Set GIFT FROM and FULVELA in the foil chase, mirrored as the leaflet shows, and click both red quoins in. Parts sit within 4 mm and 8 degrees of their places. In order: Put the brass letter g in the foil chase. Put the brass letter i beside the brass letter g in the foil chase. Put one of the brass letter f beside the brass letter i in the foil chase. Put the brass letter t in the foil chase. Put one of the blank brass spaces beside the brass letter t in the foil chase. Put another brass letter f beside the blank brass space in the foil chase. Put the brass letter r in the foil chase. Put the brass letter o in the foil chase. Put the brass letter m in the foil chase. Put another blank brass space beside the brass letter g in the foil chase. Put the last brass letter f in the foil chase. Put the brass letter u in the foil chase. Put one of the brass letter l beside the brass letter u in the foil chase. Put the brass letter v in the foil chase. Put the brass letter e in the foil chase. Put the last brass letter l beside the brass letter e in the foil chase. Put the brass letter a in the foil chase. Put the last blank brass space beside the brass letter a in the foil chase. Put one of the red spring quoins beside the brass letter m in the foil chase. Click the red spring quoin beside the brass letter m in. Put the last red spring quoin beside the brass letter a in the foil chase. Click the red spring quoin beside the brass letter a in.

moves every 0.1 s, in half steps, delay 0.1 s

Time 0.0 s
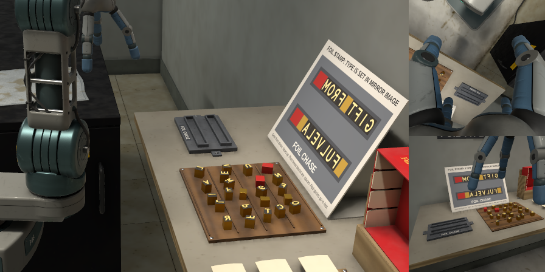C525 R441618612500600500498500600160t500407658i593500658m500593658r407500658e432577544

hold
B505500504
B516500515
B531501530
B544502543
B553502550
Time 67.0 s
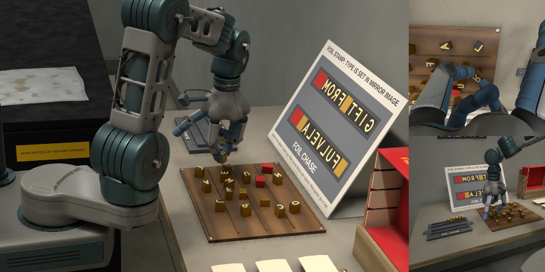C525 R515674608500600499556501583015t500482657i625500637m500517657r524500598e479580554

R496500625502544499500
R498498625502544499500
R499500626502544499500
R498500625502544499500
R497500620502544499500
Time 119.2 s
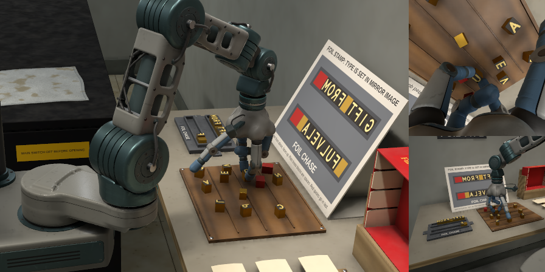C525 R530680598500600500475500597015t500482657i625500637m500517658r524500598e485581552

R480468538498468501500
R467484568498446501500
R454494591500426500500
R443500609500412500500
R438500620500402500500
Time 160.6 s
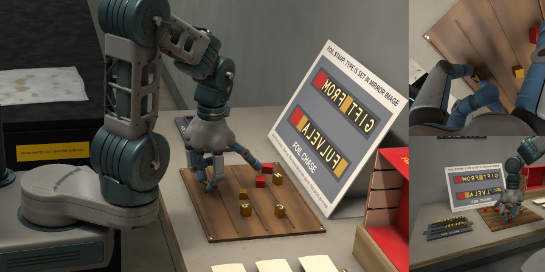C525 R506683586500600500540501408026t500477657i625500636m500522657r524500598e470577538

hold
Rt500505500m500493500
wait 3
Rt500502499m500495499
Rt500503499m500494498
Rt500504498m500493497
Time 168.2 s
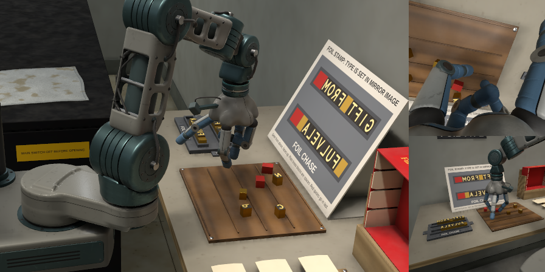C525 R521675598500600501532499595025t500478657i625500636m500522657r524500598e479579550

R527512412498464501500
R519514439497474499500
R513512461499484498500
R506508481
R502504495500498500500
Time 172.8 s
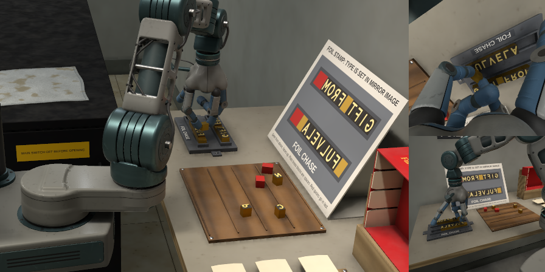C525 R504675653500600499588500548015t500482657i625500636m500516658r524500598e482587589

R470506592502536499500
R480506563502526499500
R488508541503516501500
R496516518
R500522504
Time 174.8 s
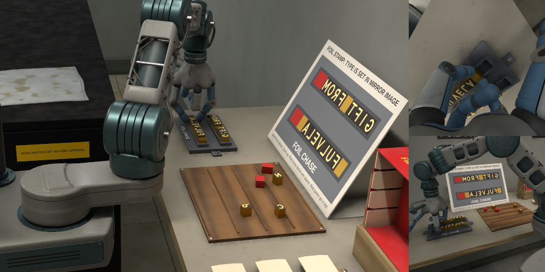C525 R498682675500600500598500520015t500482657i625500636m500516658r524500598e481596608

Rt500495500m500509500
Rt500494500m500508499
Rt500497500m500505500
Rt500501500m500500501
Rm500498500
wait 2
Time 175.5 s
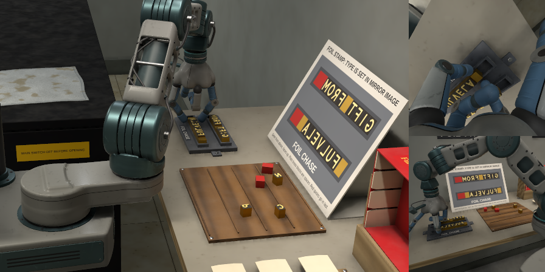C525 R498682675500600500598500520026t500478657i625500636m500523658r524500598e481596608

Rt500500501
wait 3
R499480498
R500460496500502500500
R508460482
R520476462500504500500
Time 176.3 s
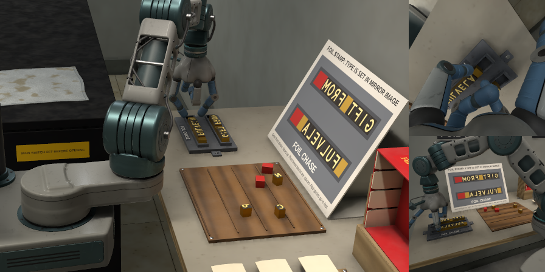C525 R498677674500600500598500519025t500478658i625500636m500523657r524500598e481595607

R534490433500506500500
R544496410500508500500
R554498391500508500500
R561500382500508500500
R561500378498510501500
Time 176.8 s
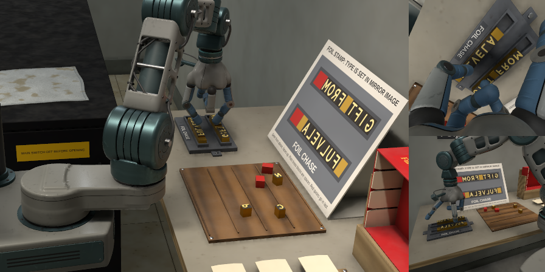C525 R509675652500600501599500514025t500478658i625500636m500522657r524500598e484588590

R561500378498510501500
R561500378498510501500
R561500378500510500500e507490417
R561498378500510500500e506494419
R559500379498510501500
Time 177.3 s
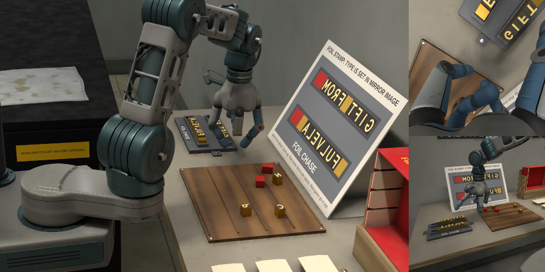C525 R525675620500600501600500504025t500478658i625500636m500522657r524500598e486583567

R553506393497510499500
R545512411499508498500
R531514435
R521512459498504501500
R511508483
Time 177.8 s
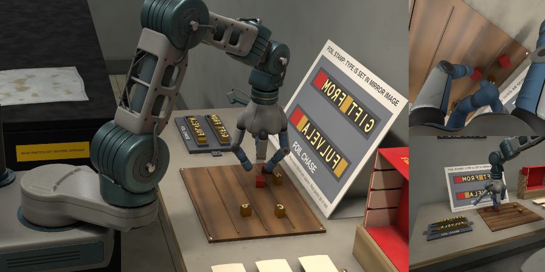C525 R536677597500600501600500498025t500478658i625500636m500522657r524500598e487582553

hold
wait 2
R500500500
hold
R500502500
R500506500
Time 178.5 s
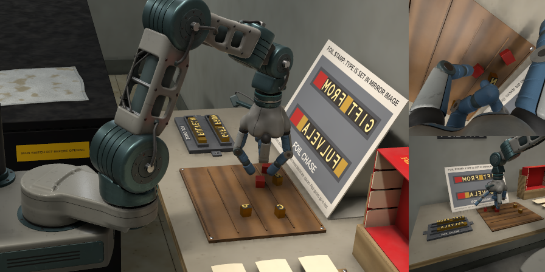C525 R537678595500600500600500497025t500478658i625500636m500522657r524500598e488582552

R500510500
R500512500
R500512500
R500512500
R500512500
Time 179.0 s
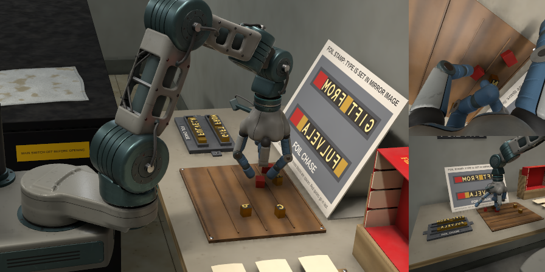C525 R537681595500600500600500497025t500478658i625500636m500522657r524500598e489583553

R500512500
R500510500
R500508500
hold
hold
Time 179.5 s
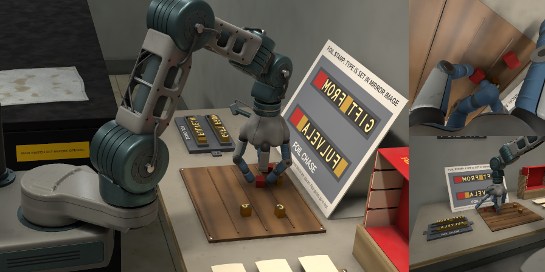C525 R537683595500600500600500497025t500478658i625500636m500522657r524500598e490583554

hold
Rt500502500m500498500
Rt500504500m500493500
hold
hold
Rt500502499m500496500
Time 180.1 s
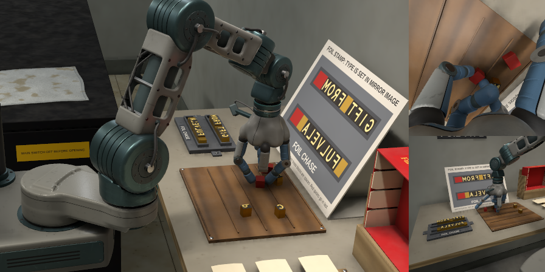C525 R537684595500600500600500497018t500481658i625500636m500518658r524500598e490583554

Rt500503498m500495499
Rt500504498m500494499
Rt500505498m500493498
Rt500505498m500493497
Rt500506498m500492495
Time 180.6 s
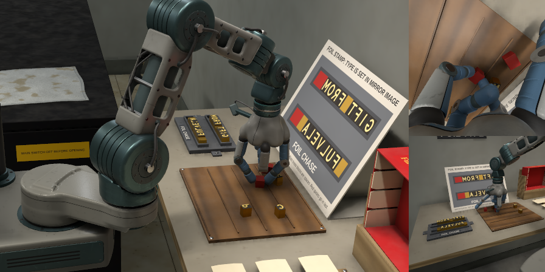C525 R537683595500600500600500497016t500482658i625500636m500517659r524500598e490583554

hold
hold
R500476500
R499454503
R493454517500498500500
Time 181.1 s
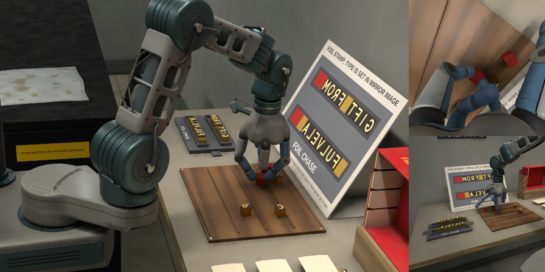C525 R537680595500600500600500497015t500482658i625500636m500517658r524500598e489583553

R489468538500496500500
R483484564500494500500
R475494584500494500500
R469500601500492500500
R467502614500490500500
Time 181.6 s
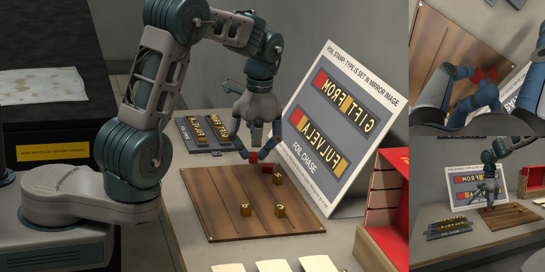C525 R533674610500600500600500501015t500482658i625500636m500517658r524500598e488582559

R464500618500490500500
R464500618500492500500e507524576
R464500618502490499500
R465500615502490499500
R466500617502490499500
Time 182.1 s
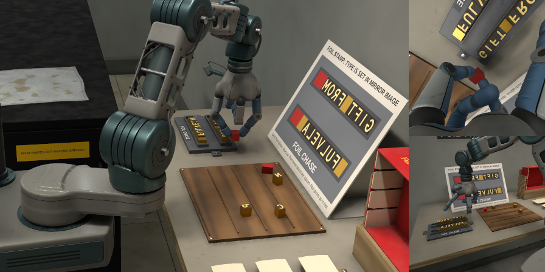C525 R523675641500600500599500510015t500482658i625500636m500517658r524500598e489587579

R466500617500490500500
R466500617502490499500
R465500615502490499500
R467502602502492499500
R474506585502494499500
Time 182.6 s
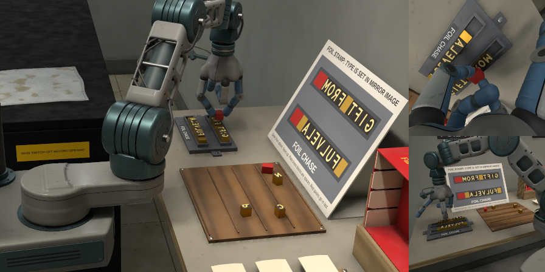C525 R514675672500600499598500519015t500482658i625500636m500517658r524500598e488596604

R483508560500496500500
R489506538500496500500
R495502516
hold
hold
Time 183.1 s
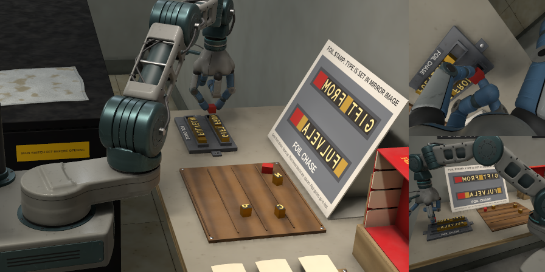C525 R511676684500600499597500522015t500482658i625500636m500517658r524500598e486602617

R500500500502500499500
hold
hold
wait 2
R500502500
R502508499
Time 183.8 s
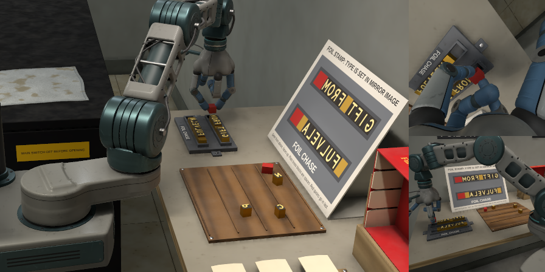C525 R511676684500600500598500522015t500482658i625500636m500517658r524500598e486602616

R502512499
R500510500
R498510501
R500510500
R500512500
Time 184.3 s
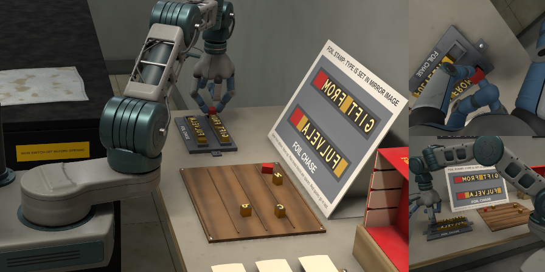C525 R511679684500600500598500522015t500482658i625500636m500517658r524500598e486602617

R499512498
R499510498
R500508500
R500508500
hold
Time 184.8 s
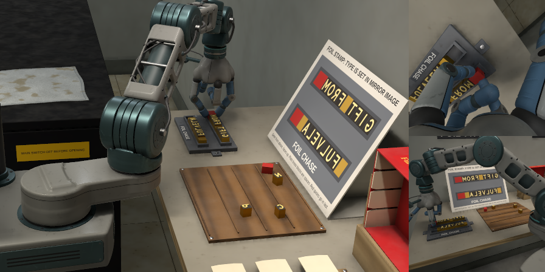C525 R511682683500600500598500522015t500482658i625500636m500517658r524500598e486603617

hold
hold
Rt500497500m500502500
R500500500t500492500m500508500
Rt500489499m500508499
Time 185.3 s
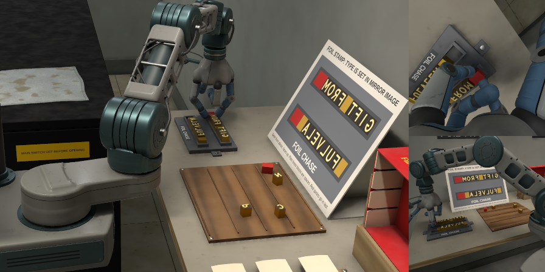C525 R511682683500600500598500522016t500482658i625500636m500517658r524500598e486603617

Rt500494500m500507500
R500500500t500501500m500501500
Rt500505500m500498500
hold
hold
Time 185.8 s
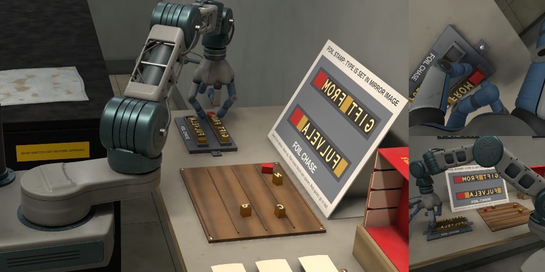C525 R511682684500600500598500522029t500475657i625500636m500524658r524500598e486603617

hold
hold
R500478500
R502460499
R508468502
R519492506
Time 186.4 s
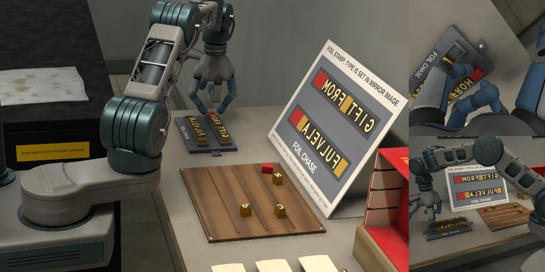C525 R511678684500600500598500522025t500478657i625500636m500522657r524500598e486602617

R524504507
R522506506e512520509
R514512504
R505522502
R500528500
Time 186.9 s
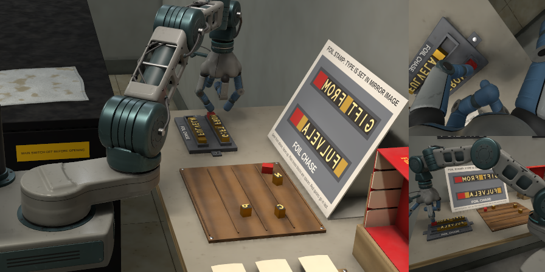C525 R516678685500600500598500522025t500478657i625500636m500522657r524500598e488606619

R500536500t500499501
R503536501t500496503
R505530502t500492506
R509516500t500490507
R507500501499502498500t500489507
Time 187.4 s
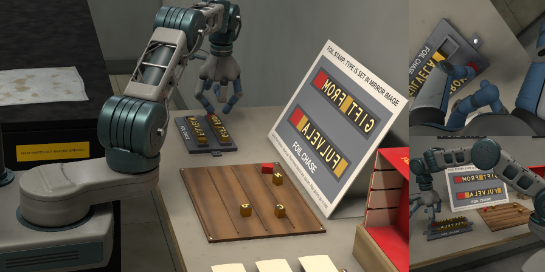C525 R515680685499600500597501523021t500482655i625500636m500522657r524500598e489606619

R504490500t500487507
R500482500t500487505
R497484499t500492502
R498492501t500505497
Rt500510495
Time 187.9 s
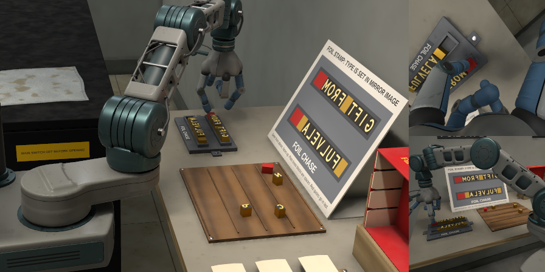C525 R516677685500600500598500522035t500467663i625500636m500522657r524500598e488605619

hold
Rt500505497
hold
R504498491500496500500
R509492475500488500500
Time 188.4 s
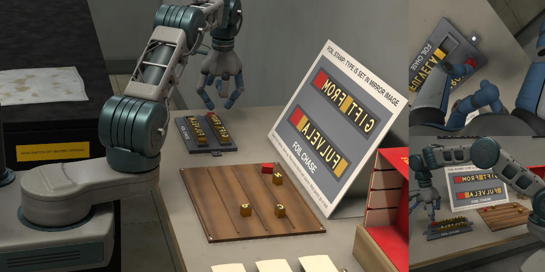C525 R516676685500600500598500522025t500477658i625500636m500522657r524500598e488605619

R519488451500478500500
R527492428500468500500
R534498408501458502500
R540500394499452503500
R543500387498450501500
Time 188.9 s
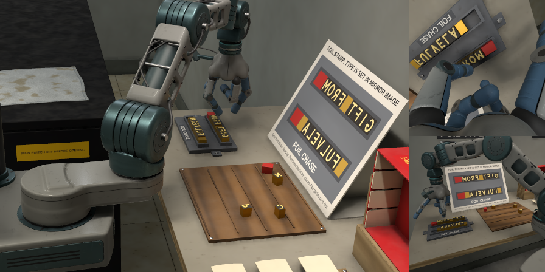C525 R521675671500600500590500544025t500478657i625500636m500522657r524500598e491598606

R543500387500450500500e514476410
R541500388500450500500e511480412
R540498387498448501500e508482416
R540500389498448501500
R541500388498448501500
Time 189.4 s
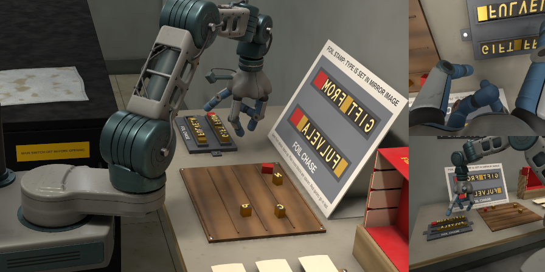C525 R532675641500600500560500580025t500478657i625500636m500522657r524500598e494591582

R540504394500452500500
R534510408500458500500
R525514429497468499500
R518512454497478499500
R512508475500488500500
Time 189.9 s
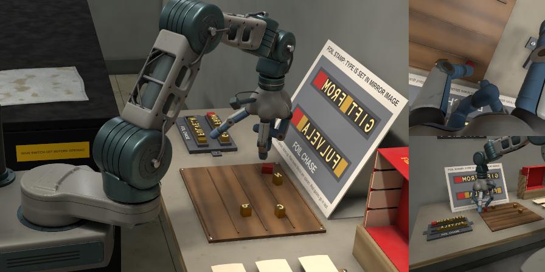C525 R542677615500600500524500597025t500478657i625500636m500522657r524500598e495588565

R505504488500496500500
hold
R498500501
hold
hold
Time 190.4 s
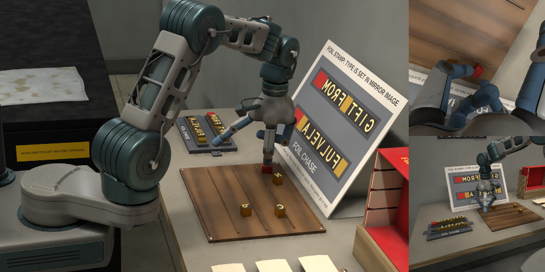C525 R543678611500600500518500598025t500478657i625500636m500522657r524500598e495588563

R500516500500502500500
R500530500
R500528500500502500500
R500518500
hold
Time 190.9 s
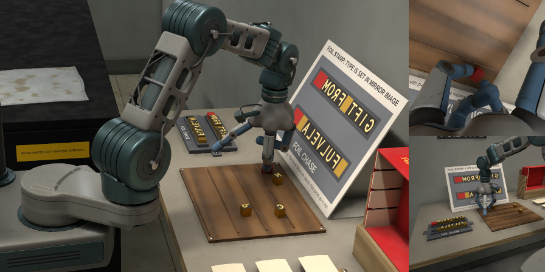C525 R543682612500600500519500598025t500478657i625500636m500522657r524500598e496589564

hold
hold
R499500498
hold
R500500500t500504500m500494500
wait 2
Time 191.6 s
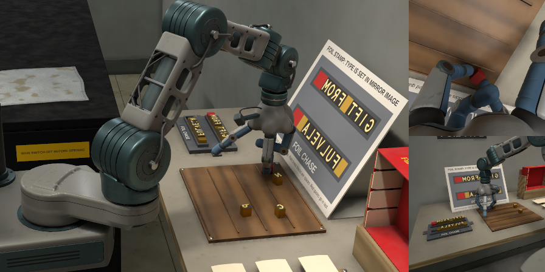C525 R543683611500600500520500598023t500479657i625500636m500521657r524500598e496589565

Rm500497500
Rt500502500m500495500
Rt500503500m500494499
Rt500505500m500493499
Rt500506498m500492497
Rm500492496
Rt500506496m500493495
hold
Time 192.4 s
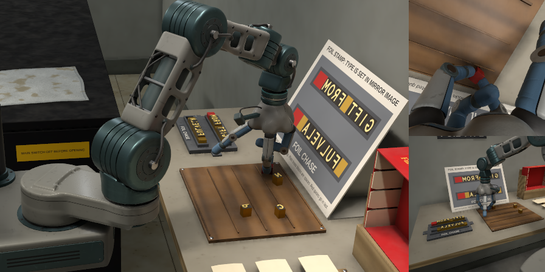C525 R543683611500600500520500598015t500482659i625500636m500516659r524500598e496589565

hold
hold
R500476500
R499454503
R490452515500508500500
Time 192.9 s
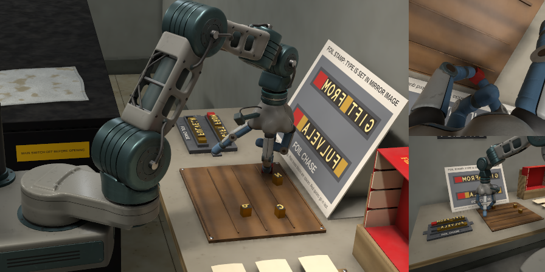C525 R543682611500600500520500598015t500483657i625500636m500517658r524500598e496589564

R477468533500516500500
R461484558500528500500
R447494577500538500500
R437500594500546500500
R430500602500550500500
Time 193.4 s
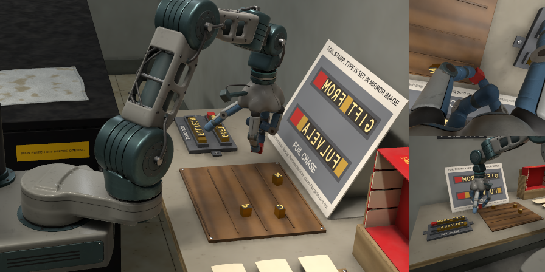C525 R535674623500600500538500592015t500483657i625500636m500517658r524500598e492587569

R428500606500552500500e484514566
R428500606501552502500
R427500604501552502500
R428500606500552500500
R428500606502552499500
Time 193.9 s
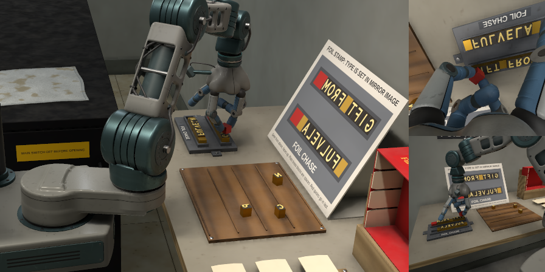C525 R517674650500600499576501565015t500483657i625500636m500517658r524500598e488590587

R429500603502550499500
R436502592503546501500
R447506577501538502500
R464506554500528500500
R477506533502518499500
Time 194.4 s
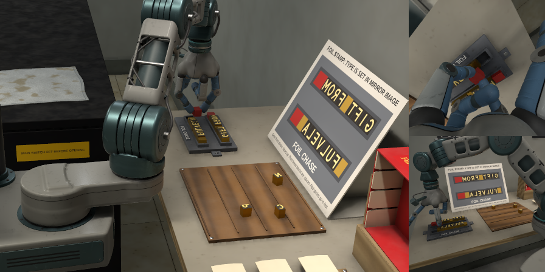C525 R499675676499600500596501527015t500483657i625500636m500517658r524500598e481595608

R490508515
R499508503
R500506500
R500502500500500500500
hold
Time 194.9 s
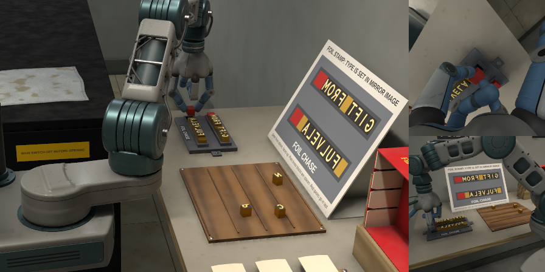C525 R496677680500600500598500519015t500483657i625500636m500517658r524500598e480597612

hold
hold
R499502498
R499506498
R500510500
R500510500
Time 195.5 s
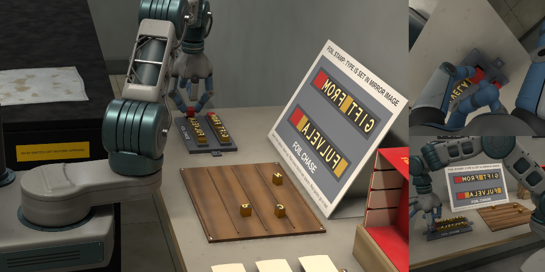C525 R496678680500600500598500519015t500483657i625500636m500517658r524500598e480597612

R500512500
R500512500
R502512499
R500508500
R500508500
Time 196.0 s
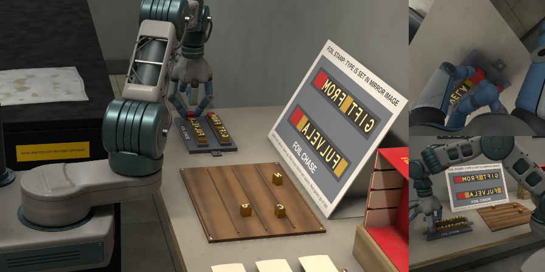C525 R496681680500600500598500519015t500483657i625500636m500517658r524500598e480598612

hold
hold
hold
Rt500494500m500506500
Rt500490500m500509500
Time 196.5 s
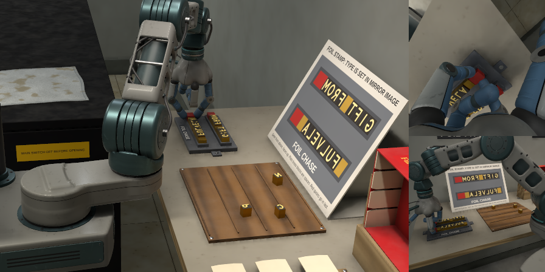C525 R496682680500600500598500519015t500483657i625500636m500517658r524500598e480598613

Rt500487499m500508499
Rt500496500m500504500
Rt500503501m500499500
Rt500506501m500497500
hold
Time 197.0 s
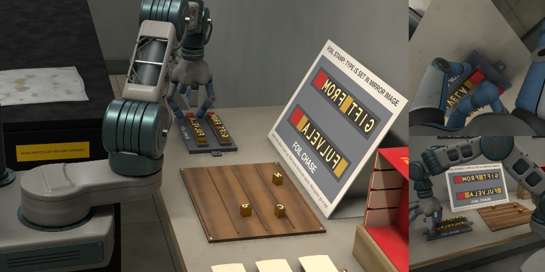C525 R496682680500600500598500519032t500473657i625500636m500525657r524500598e480598613

Rt500502500
hold
hold
R499480498e502502495
R500462500500498500500
R506470503500484500500
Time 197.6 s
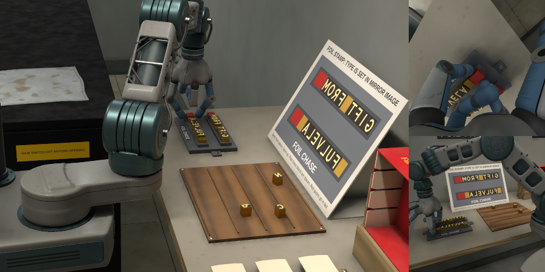C525 R496681680500600500598500519025t500478658i625500636m500522657r524500598e480598612

R512492509500470500500
R515502510500464500500
R513502511500462500500
R513502511500462500500
R513504511500464500500
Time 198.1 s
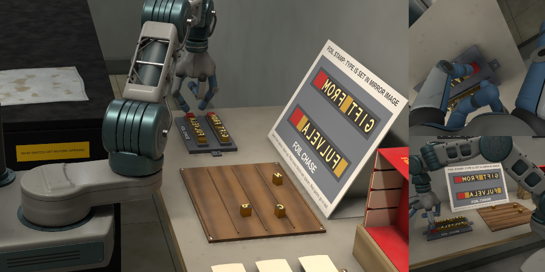C525 R499677682500600500590500543025t500478658i626500636m500522657r524500598e481599613

R509512504500478500500
R503522501
R500530500
R500536500
R501536502t500496503
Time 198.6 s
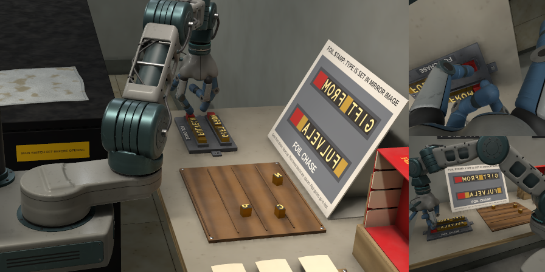C525 R500680683500600500581500558023t500480656i626500636m500522657r524500598e482601615

R505532504t500493505
R506516506t500489507
R505502504t500487508
R502490504t500485507
R498484501t500486505
